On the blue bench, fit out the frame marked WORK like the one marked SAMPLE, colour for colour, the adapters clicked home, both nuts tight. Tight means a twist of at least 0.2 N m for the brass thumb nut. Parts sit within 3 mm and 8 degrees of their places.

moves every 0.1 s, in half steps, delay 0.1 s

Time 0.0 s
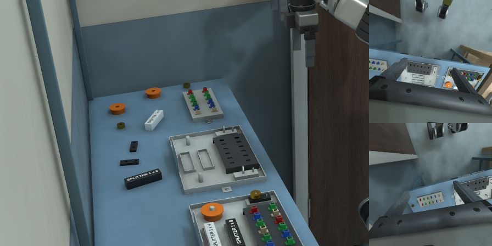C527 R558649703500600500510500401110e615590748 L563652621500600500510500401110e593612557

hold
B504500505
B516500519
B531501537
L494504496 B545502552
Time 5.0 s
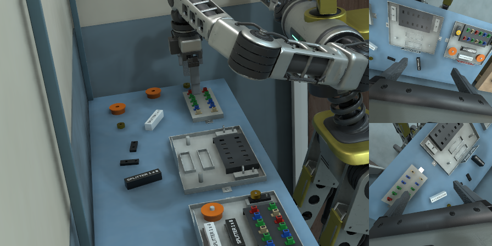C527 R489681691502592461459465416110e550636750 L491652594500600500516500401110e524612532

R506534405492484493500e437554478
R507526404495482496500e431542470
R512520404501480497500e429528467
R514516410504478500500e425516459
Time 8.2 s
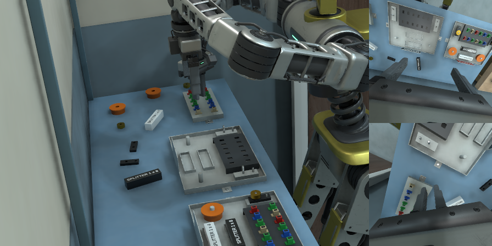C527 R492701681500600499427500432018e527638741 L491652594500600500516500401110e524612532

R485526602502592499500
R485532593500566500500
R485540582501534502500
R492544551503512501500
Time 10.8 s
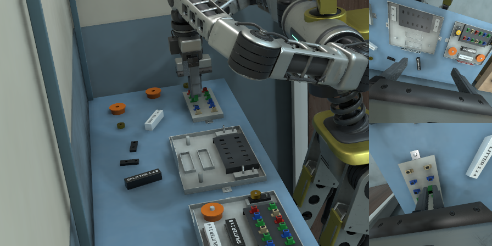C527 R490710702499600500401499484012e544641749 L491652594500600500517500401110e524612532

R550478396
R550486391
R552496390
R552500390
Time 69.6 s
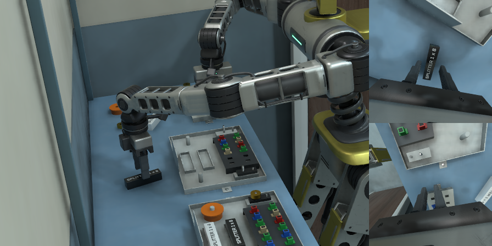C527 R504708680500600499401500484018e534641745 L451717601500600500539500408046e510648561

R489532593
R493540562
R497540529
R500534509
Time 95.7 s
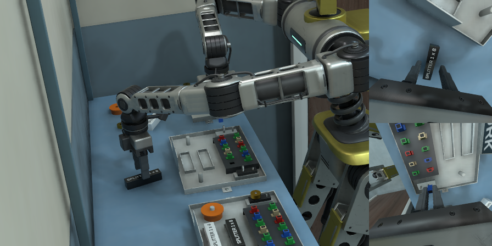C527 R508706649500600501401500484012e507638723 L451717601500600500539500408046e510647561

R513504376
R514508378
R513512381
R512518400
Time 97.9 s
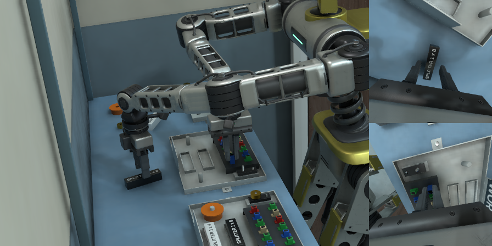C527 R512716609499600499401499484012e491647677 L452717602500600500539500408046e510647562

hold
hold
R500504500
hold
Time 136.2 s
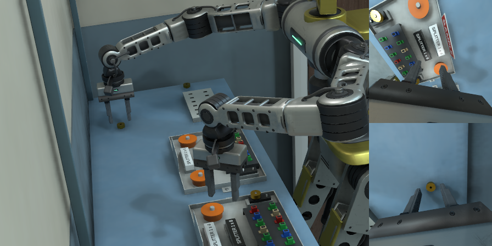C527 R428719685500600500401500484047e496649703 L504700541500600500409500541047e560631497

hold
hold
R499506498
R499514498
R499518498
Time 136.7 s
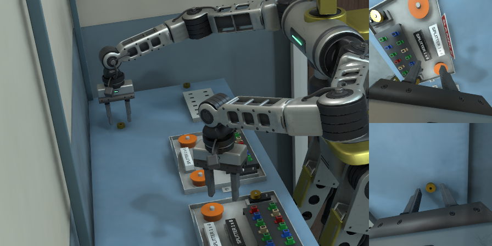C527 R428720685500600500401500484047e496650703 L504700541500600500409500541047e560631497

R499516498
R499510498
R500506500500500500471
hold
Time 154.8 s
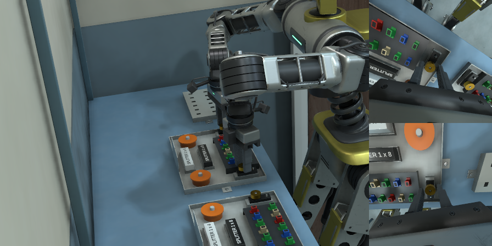C527 R509717656500600500456500590032e516661728 L519717596500600500553500415033e518625535

R500500500500380500500 L500500500500382500500
R500500500500382500500e492482497 L500500500500380500500
R500500500500382500500 L502500499500380500500
R500500500500380500500 L500500500500382500500e501510497
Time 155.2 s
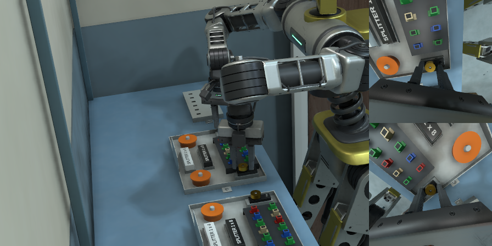C527 R509717656500600500403500525032e514658728 L519717596500600500599500486033e519627533

R500500500500380500500 L500500500500382500500
R500500500500380500500 L500500500500380500500
R500500500500382500500 L500500500500380500500e502512490
R500500500500382500500 L500500500500380500500
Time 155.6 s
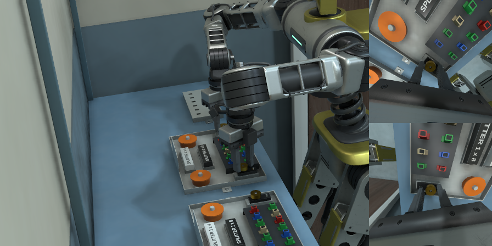C527 R509717656500600500419500441032e514656728 L519717597500600500575500566033e519629532

R500500500500380500500 L500502500500382500500e501508493
R500500500500380500500 L500502500500382500500
R499500498500380500500 L500500500500380500500
R500500500502382499500e491484496 L500500500500380500500e504514494
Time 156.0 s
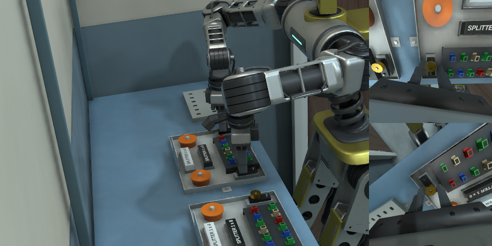C527 R509717656500600500492500400032e513653728 L519717597500600500498500600033e519632531

R500500500500382500500 L500500500500380500500
R500500500500380500500 L500500500500382500500
R500500500500384500500 L500500500500384500500e502512495
R500500500500398500500 L500500500500398500500
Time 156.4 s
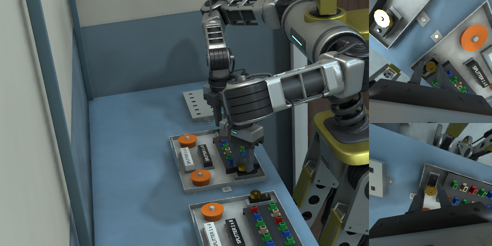C527 R509717656500600500571500430032e512650727 L519717596500600500423500563033e520636529

R500500500500424500486 L500500500500424500485
R500500500500484500500 L500500500500484500500
R500500500500544500500 L502500499499544498500
R500500500500588500500 L502500499499588498500e496482506
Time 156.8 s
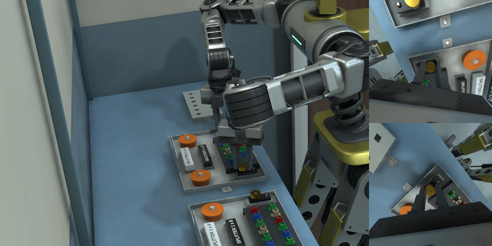C527 R509717656500600500590500457024e511649727 L519717597500600500406500534025e520637528

R500500500500610500493 L502500499500610500492
R500500500500618500504e503508501 L502500499500620500500
R500500500500618500500 L502500499500620500500
R500500500500620500500 L502500499500620500500
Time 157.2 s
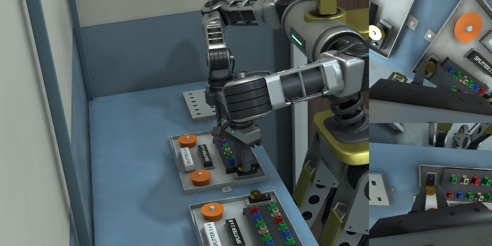C527 R509717656500600500533500406023e512651727 L519717597500600500457500590025e520634530

R500500500500620500500 L504500498500620500500e498482505
R500500500500620500500 L504500498500620500500
R500500500500620500500 L504500498500620500500
R500500500502620499500e503510501 L504500498500620500500e500484509
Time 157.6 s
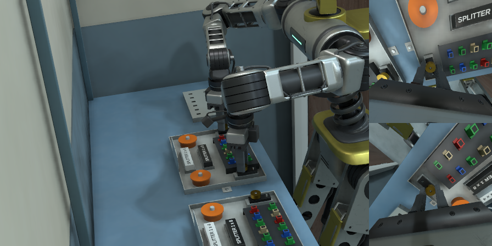C527 R509717656500600500449500414023e513654728 L519717597500600501541499591025e519631531

R500500500500618500500 L504500498498620501500
R500500500500618500500 L504500498498620501500
R500500500500620500500 L504500498498620501500
R500500500500620500500e503508501 L503500496500620500500e499484507
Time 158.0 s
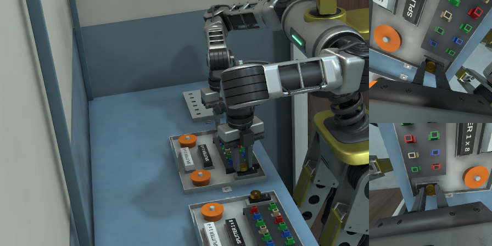C527 R509717656500600500401500483023e514657728 L519717597500600501596500527025e519629532

R501500502500620500500 L501500497500620500500
R501500502500618500500 L501500497498620501500
R501500502500618500500 L501500497498620501500
R501500502500620500500 L501500497498620501500e498484510
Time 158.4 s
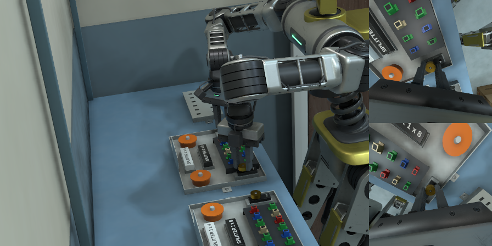C527 R509717656500600500423500564023e515659728 L519717597500600501583500444025e519626534

R501500502500620500500 L501500497498620501500
R501500502500620500500 L501500497498620501500
R500500500500620500500e503508501 L502500499500620500500
R500500500500620500500 L502500499500620500500
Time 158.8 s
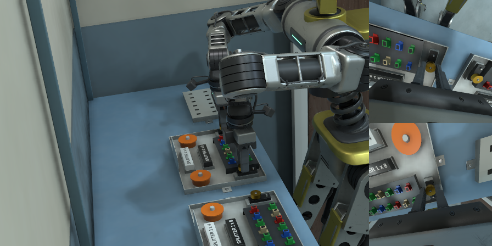C527 R509717656500600500500500600023e516662728 L519717597500600500510500401025e518624535

R500500500500618500500 L502500499500620500500e500486509
R500500500500618500500 L502500499500620500500
R500500500500616500500 L502500499500616500500
R500500500500604500500 L502500499500602500500
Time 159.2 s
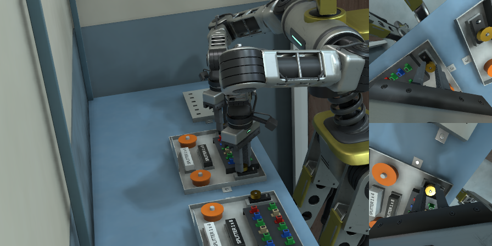C527 R509717656500600500576500565023e517665728 L519717597500600500431501428025e518621536

R500500500500582500500 L502500499500582500500e499490507
R500500500500548500500 L502500499500548500500
L502500499498518501500
hold
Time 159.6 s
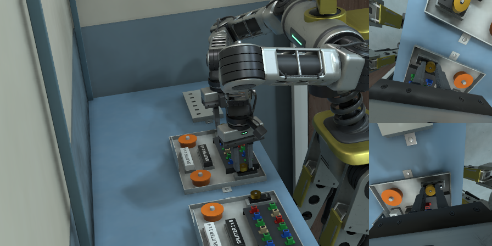C527 R509717656500600500598500521023e518668727 L519717597500600501405501469025e518620537

L502500499500500500500
hold
hold
R500500500500468500510 L502500499500468500510
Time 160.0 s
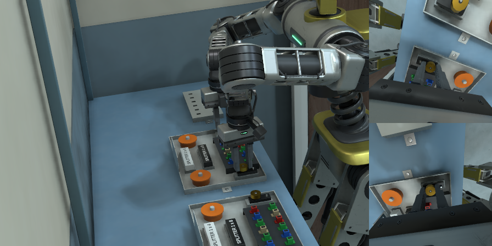C527 R509717656500600500598500521023e518668727 L519717597500600500405500470025e518620538

R500500500500434500509 L502500499500434500508
R500500500500408500500e493482504 L500500500500406500500
R500500500500392500500 L498500501500390500500
R500498500500382500500 L498500501500382500500e500506496
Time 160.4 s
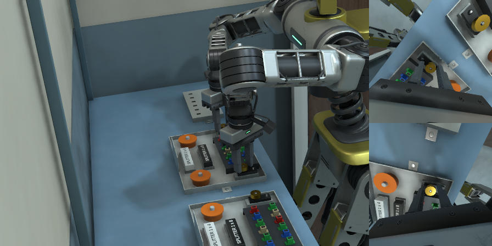C527 R509717656500600500575500566032e517666728 L519717596500600500432500427033e518621537

R503500501499380498500 L500500500500380500500
R501500502500380500500 L500500500500380500500
R500500500500382500500 L500500500500380500500e500510496
R499500498500382500500 L500500500502380499500
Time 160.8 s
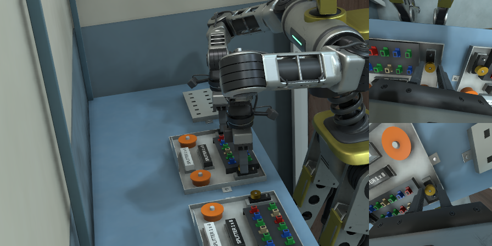C527 R509717656500600500498500600032e516663728 L519717596500600500512500401033e518623535

R500500500500380500500 L500500500502382499500
R500500500500380500500 L500500500499382498500e500508496
R500500500500382500500 L500500500499380498500
R500500500500382500500e493480504 L500500500500380500500
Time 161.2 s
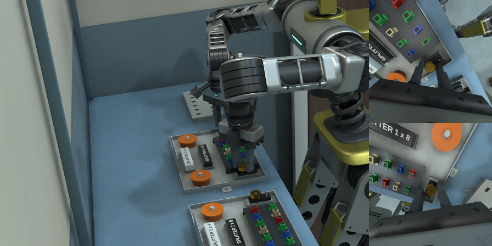C527 R509717656500600500422500563032e515660728 L519717596501600500583500445033e518625534

R500500500500380500500 L500500500500382500500
R500500500500380500500 L500500500500382500500e501510497
R500500500499382498500 L500500500500380500500
R500500500499382498500 L500500500500380500500
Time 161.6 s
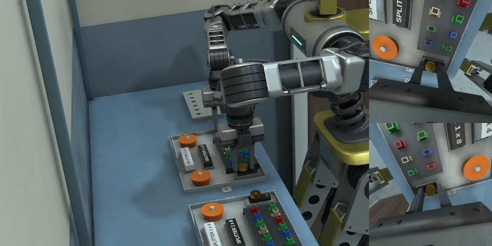C527 R509717656500600500402500481032e514657728 L519717596500600500596500528033e519628533

R500500500500380500500 L500500500500380500500e501512497
R500500500500380500500 L500500500500380500500
R500500500500380500500 L500500500500382500500
R500500500500382500500e495482498 L500500500500382500500e504514494
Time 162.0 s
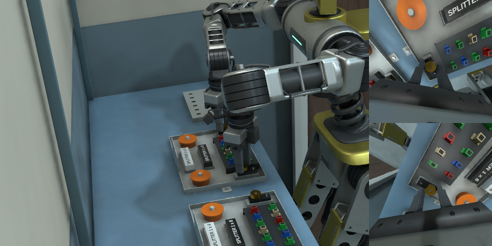C527 R509717656500600500451500413032e513654728 L519717597500600500540500592033e519630531

R500498500500382500500 L500500500500380500500
R500500500500380500500 L500500500499380498500
R502500499500380500500 L500500500499382498500e502516495
R500500500500380500500 L500500500500382500500
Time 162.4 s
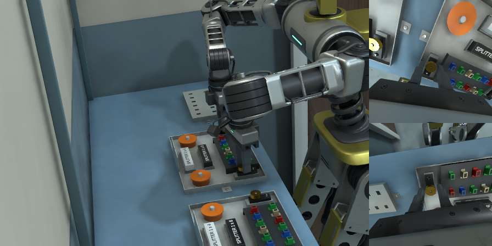C527 R509717656500600500535500406032e512651727 L519717597500600500456500590033e520634530

R500500500500384500500 L500500500500384500500e503510492
R498500501500398500500 L500500500500396500500
R500500500500424500486 L500500500500422500486
R500500500500484500500 L500502500500484500500
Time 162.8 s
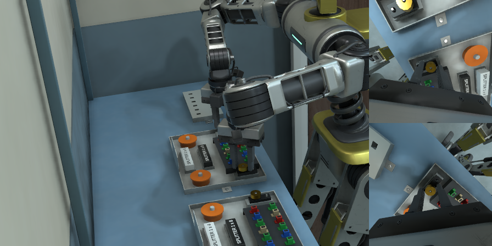C527 R509717656500600500591500458032e511649727 L519717596500600500405500532033e520637529

R500500500500544500500 L500500500500546500500
R500500500500588500500 L502500499500590500500e497484508
R500500500500610500500e502508499 L502500499500610500500
R500500500500618500493 L502500499500618500493
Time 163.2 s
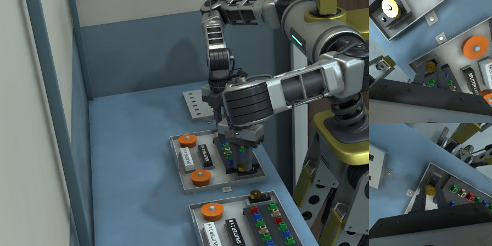C527 R509717656500600500570500429023e511650727 L519717597500600500423500564024e520636529

R500500500500620500504 L502500499500620500504
R500500500500620500500 L504500498500620500500e497482508
R500500500500620500500 L504500498500620500500
R500500500500620500500 L504500498500620500500
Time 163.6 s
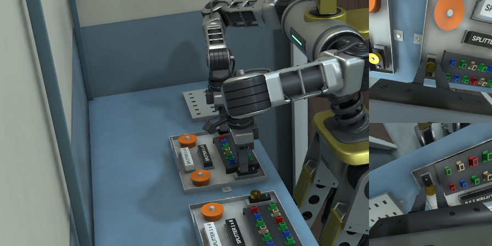C527 R509717656500600500491500400023e512652728 L519717597500600500499500600024e519633530

R500500500500620500500e503508501 L504500498500620500500
R500500500500618500500 L504500498500620500500e498482505
R500500500500618500500 L504500498500620500500
R500500500500620500500 L504500498498620501500
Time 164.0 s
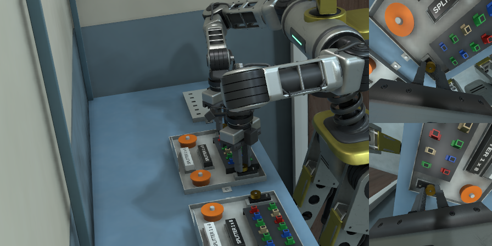C527 R509717656500600500418500443023e513655728 L519717597500600501576499565024e519630532

R501500502500620500500 L503500496498620501500e498484505
R501500502500620500500 L503500496500620500500
R501500502500620500500 L503500496500620500500
R501500502500620500500 L503500496498620501500e498484510
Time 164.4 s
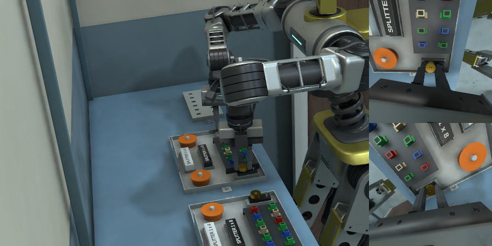C527 R509717656500600500404500526023e514658728 L519717597500600501599500484024e518627533

R501500502500618500500 L501500497498620501500
R501500502500618500500e503506501 L501500497498620501500
R501500502500620500500 L501500497500620500500
R501500502500620500500 L501500497500618500500e500486504
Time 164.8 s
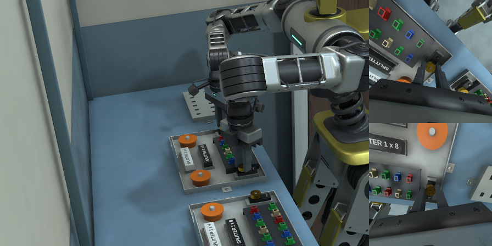C527 R509717656500600500458500591023e515660728 L519717597500600500551500414024e518625535

R501500502500620500500 L501500497500618500500
R501500502500618500500 L501500497499620503500
R500500500500618500500 L502500499501620502500e500488509
R500500500500620500500 L502500499500620500500
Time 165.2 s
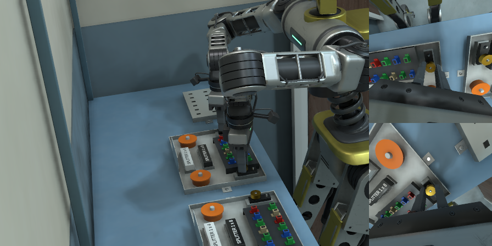C527 R509717656500600500542500591023e516663728 L519717597500600500467500405024e518623536

R500500500500618500500 L502500499500616500500
R500500500500602500500e504508500 L502500499500602500500
R500500500500582500500 L502500499500582500500
R500500500500548500500 L502500499500548500500
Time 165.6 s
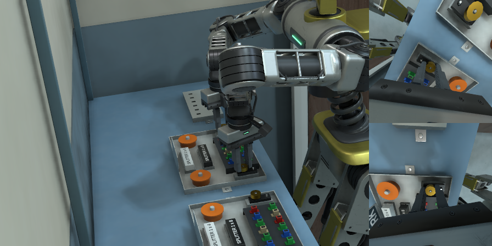C527 R509717656500600500594500535023e518667727 L519717597500600500410501456024e518621537

L502500499500518500500
hold
hold
R500500500500468500510 L502500499500468500510
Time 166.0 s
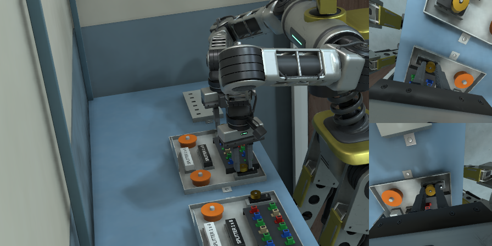C527 R509717656500600500598500521023e518667727 L519717597500600500405501470024e518621537

R500500500500434500509 L502500499500434500509e500500504
R502500499500408500500 L500500500500406500500
R500500500500392500500 L498500501500390500500
R500500500499382498500 L500500500500382500500
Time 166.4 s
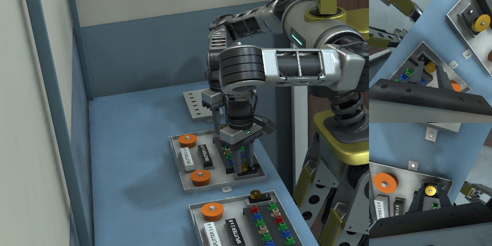C527 R509717656500600500575500566032e517666727 L519717596500600500432500427033e518621537

R500500500499380498500 L500500500499380498500e500508496
R501500502500380500500 L500500500500380500500
R500500500498380501500e494482501 L498500501500380500500
R500500500500382500500 L500500500500382500500
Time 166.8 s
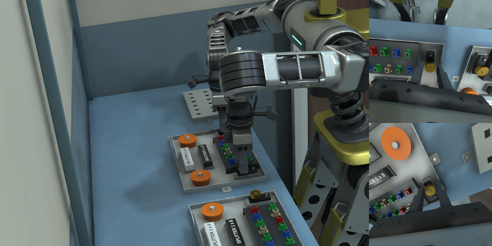C527 R509717656500600500498500600032e516663728 L519717596500600500512500401033e518623536

R500498500500382500500 L500500500500382500500e500508496
R500500500500380500500 L500500500500380500500
R500500500500380500500 L500500500500380500500
R500500500500382500500 L500500500500380500500e502510490
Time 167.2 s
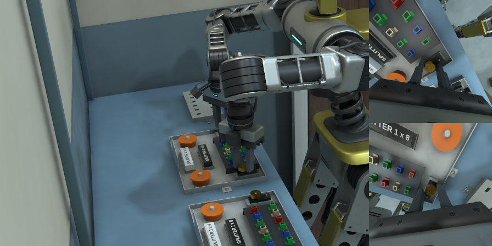C527 R509717656500600500422500563032e515660728 L519717596500600500584500445033e518625534

R500500500500382500500e494484501 L500500500500382500500
R500500500500380500500 L500500500500382500500
R500500500500380500500 L500500500500380500500
R500500500499380498500 L500500500500380500500e501510493
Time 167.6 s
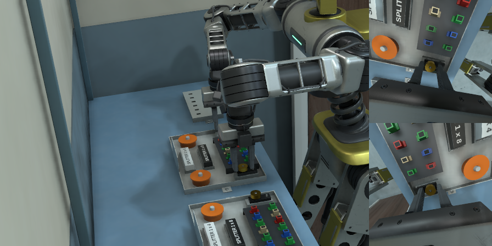C527 R509717656500600500402500481032e514657728 L519717596500600500596500528033e519628533

R500500500499382498500 L500500500500380500500
R500500500500382500500 L500500500500382500500
R500500500500380500500 L500500500502382499500e504514494
R500500500500380500500e492480497 L500500500500380500500
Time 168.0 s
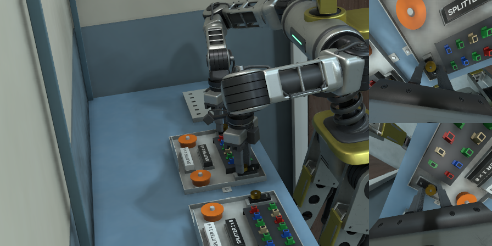C527 R509717656500600500451500413032e513654728 L519717596500600500540500591033e519631531

R500500500500382500500 L501500502500380500500
R500498500500382500500 L500500500500380500500
R500500500500380500500 L499500498500382500500e503512492
R500500500500380500500 L500500500500382500500
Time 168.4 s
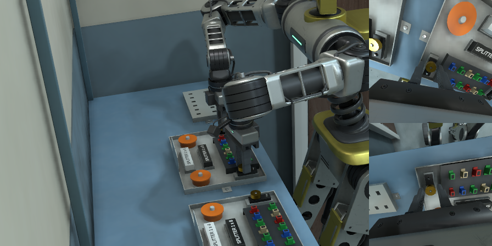C527 R509717656500600500535500406032e512651727 L519717596500600500456500590033e519634530

R500500500500384500500 L500500500499384498500
R500500500500398500500 L500500500499396498500e503514492
R500500500500424500486 L500500500500422500486
R500500500500484500500 L501500502500484500500
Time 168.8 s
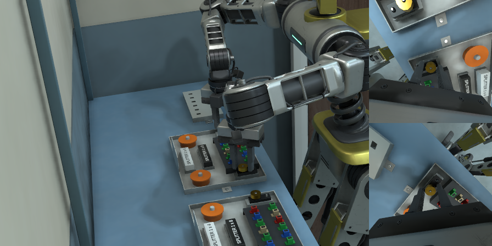C527 R509717656500600500591500458032e511649727 L519717596500600500405500532033e520637529

R500500500500544500500 L500500500500546500500
R500500500500588500500 L500500500500590500500e496482506
R500500500500610500493 L500500500500610500500
R500500500500618500504 L500500500500616500500
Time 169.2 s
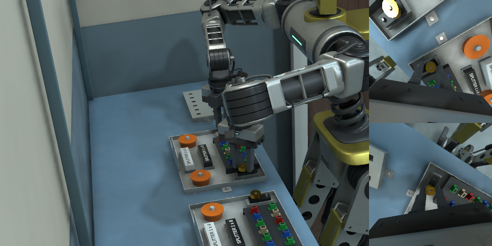C527 R509717656500600500570500428023e511650727 L519717597500600500424500565025e520636529

R500500500500620500500e503508501 L502500499500618500500e498484505
R500500500500620500500 L502500499500620500500
R500500500500618500500 L504500498500620500492e498482505
R500500500500618500500 L504500498500620500500
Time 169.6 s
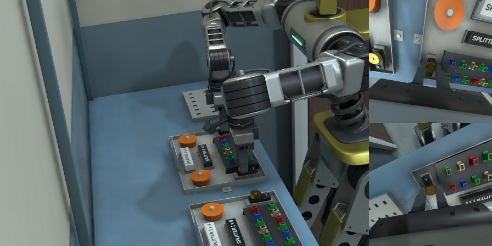C527 R509717656500600500490500400023e512652727 L519717597500600500500500600025e519633530

R500500500500620500500 L504500498500620500500
R500500500500620500500 L504500498500620500500e498484510
R500500500500620500500 L504500498500620500500
R500500500500620500500e503506501 L504500498500618500500
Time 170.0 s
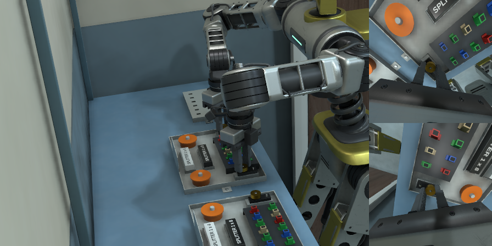C527 R509717656500600500418500443023e513655728 L519717597500600500576500565025e519630532

R500500500500620500500 L503500496500618500500
R500500500500618500500 L503500496498620501500e498484510
R500500500500618500500 L503500496498620501500
R500500500500620500500 L501500497498620501500
